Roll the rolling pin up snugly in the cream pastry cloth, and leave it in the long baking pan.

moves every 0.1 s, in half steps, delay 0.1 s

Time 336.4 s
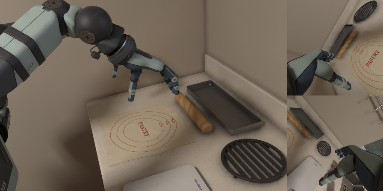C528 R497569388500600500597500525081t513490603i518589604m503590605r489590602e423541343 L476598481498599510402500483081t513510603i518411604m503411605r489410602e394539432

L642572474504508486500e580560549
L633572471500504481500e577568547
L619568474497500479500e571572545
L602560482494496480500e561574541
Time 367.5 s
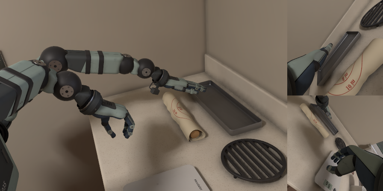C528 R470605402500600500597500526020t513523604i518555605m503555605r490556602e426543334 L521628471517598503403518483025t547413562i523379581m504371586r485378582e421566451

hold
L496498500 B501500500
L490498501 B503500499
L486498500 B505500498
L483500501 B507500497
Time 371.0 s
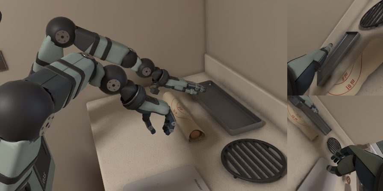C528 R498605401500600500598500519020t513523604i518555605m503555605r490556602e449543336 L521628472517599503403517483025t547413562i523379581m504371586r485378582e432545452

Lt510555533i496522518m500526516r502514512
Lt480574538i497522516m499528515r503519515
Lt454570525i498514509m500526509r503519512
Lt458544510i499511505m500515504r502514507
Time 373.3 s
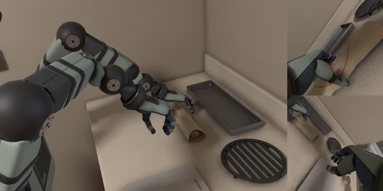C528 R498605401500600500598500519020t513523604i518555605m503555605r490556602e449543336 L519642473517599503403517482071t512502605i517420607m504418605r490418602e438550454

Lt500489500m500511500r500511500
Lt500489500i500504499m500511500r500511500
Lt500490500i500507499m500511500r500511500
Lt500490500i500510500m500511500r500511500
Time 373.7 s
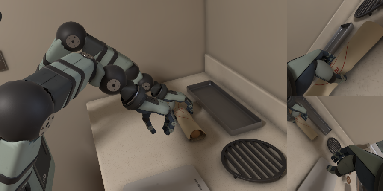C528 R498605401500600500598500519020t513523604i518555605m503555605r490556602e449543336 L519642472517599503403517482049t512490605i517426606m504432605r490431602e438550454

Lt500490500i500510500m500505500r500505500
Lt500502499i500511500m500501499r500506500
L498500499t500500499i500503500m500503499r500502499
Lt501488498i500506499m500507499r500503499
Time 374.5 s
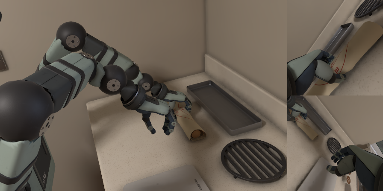C528 R498605401500600500598500519020t513523604i518555605m503555605r490556602e449543336 L519642472517598503403517482039t513490604i517438605m503439606r489439602e438550454

L503456499t502468492i500516496
L506438502m500511497r501504499
L522436507t501467491i500517496m500512497
L546454513500498500500
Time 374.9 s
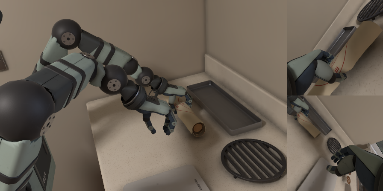C528 R498605401500600500598500519020t513523604i518555605m503555605r490556602e449543336 L520634473517599503403517482038t514489605i518438605m503439606r489440602e434546453

L565478520r500504499
L573492523500498500500
L573496523
L571496522501498498500
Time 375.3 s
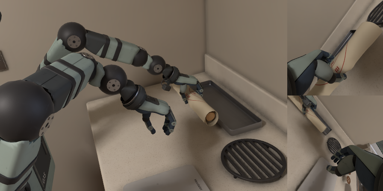C528 R498605401500600500598500519020t513523604i518555605m503555605r490556602e449543336 L533628477516599503403517481038t514489605i518438605m503439606r489440602e440552455

L570494521
L568492520499498497500i499517496m501512496
L564494519
L551494516
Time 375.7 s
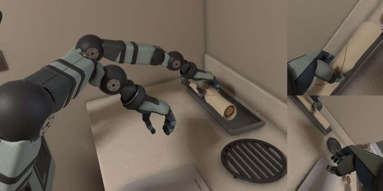C528 R498605401501600500598499519020t513523604i518555605m503555605r490556602e449543336 L549628482516599503403517480038t514489605i518438605m503439606r489440602e450564459

L534494510501498498500
hold
L499494497
hold
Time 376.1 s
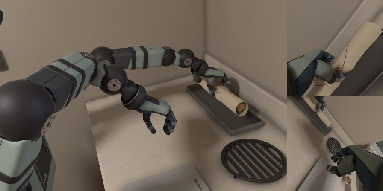C528 R498605402500600500598500519020t513523604i518555605m503555605r490556602e449543336 L557628484517599503404517479038t514489605i517438605m503439606r489440602e455574461

hold
L498496499
hold
hold
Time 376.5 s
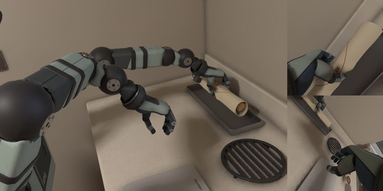C528 R498605401500600500598500519020t513523604i518555605m503555605r490556602e449543336 L558628484517598504404517479038t514489605i517438605m503439606r489440602e455574461

hold
L499518497500502500500
L502542497500504500500
L504552498500504500500
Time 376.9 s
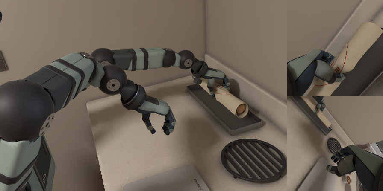C528 R498605401501600500598500519020t513523604i518555605m503555605r490556602e449543336 L558633484517599503403517481038t514489605i517438605m503439606r489440602e456577462

L503544499500504500500i500518495
L498534499
L497520498
L497508498
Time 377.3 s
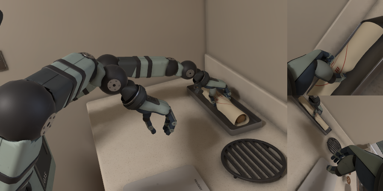C528 R498605402500600500598500519020t513523604i518555605m503555605r490556602e449543336 L559641484517599503403517483038t514489605i518438605m503440606r489440602e458582463

L495504497
hold
hold
L497504498i500517496
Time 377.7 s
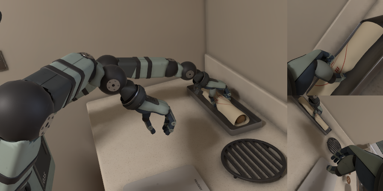C528 R498605401500600500598500519020t513523604i518555605m503555605r490556602e449543336 L559641484517598503403517483038t514489605i518438605m503440606r489440602e458582463

Lt500476495i500510498m500506498r500499500
Lt499493500i500497500m500494500r500491500
Lt499505500i500489500m500487500r500488500
Lt499508500i500488500m500487499r500487500
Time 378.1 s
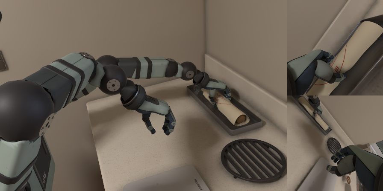C528 R498605401500600500598500519020t513523604i518555605m503555605r490556602e449543336 L559641484517599503403517483041t514488605i518435605m503435606r489435602e458582463

Lt499510499i500490499m500491499r500492500
Lt499505500i500496500m500497500
Lt500501500i499500500r500499500
L497494498i500501500
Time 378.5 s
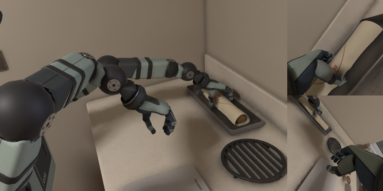C528 R498605401500600500598500519020t513523604i518555605m503555605r490556602e449543336 L559642484517599503403517483060t512497604i518424605m503425605r489425602e458583463

L497480498i500501500
L497460498
L494440498
L485426498
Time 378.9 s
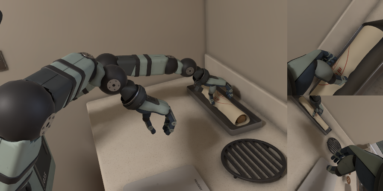C528 R498605401500600500598500519020t513523604i518555605m503555605r490556602e449543336 L559636484517599503403517483059t513496604i518425605m503425606r489425602e458581463

L461428494
L435436490
L418446488500502500500
L410456488
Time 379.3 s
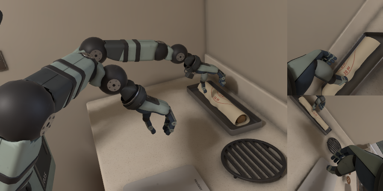C528 R498605401500600500598500519020t513523604i518555605m503555605r490556602e449543336 L547620483517598503403518483059t513496604i518425605m503425606r489425602e447560460

L413462487
L421468490
L434474491
L450480492
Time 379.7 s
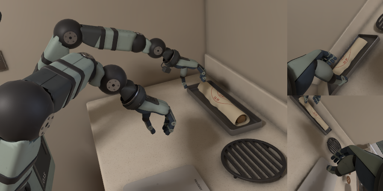C528 R498605401500600500598500519020t513523604i518555605m503555605r490556602e449543336 L530613481518598503403518483059t513496604i518425605m503425606r489425602e433546457

L472488496
hold
hold
hold
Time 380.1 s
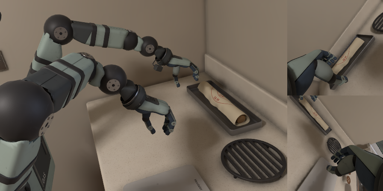C528 R498605401500600500598500519020t513523604i518555605m503555605r490556602e449543336 L526612481517598503403517483059t513496604i518425605m503425606r489425602e430544457

hold
hold
hold
hold
hold
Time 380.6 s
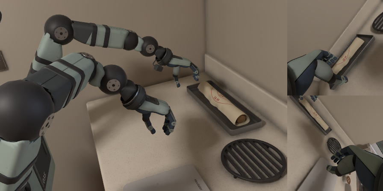C528 R498605401500600500598500519020t513523604i518555605m503555605r490556602e449543336 L526612481517599503403517483059t513496604i518425605m503425606r489425602e430544457

hold
hold
hold
hold
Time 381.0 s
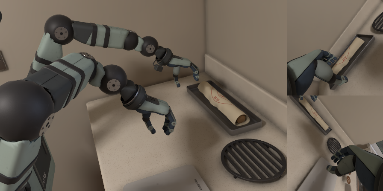C528 R498605401500600500598500519020t513523604i518555605m503555605r490556602e449543336 L526612481517599503403517483059t513496604i518425605m503425606r489425602e430544457

hold
hold
hold
hold
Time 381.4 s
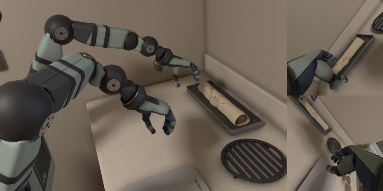C528 R498605401500600500598500519020t513523604i518555605m503555605r490556602e449543336 L526612481517599503403517483059t513496604i518425605m503425606r489425602e430544457

done
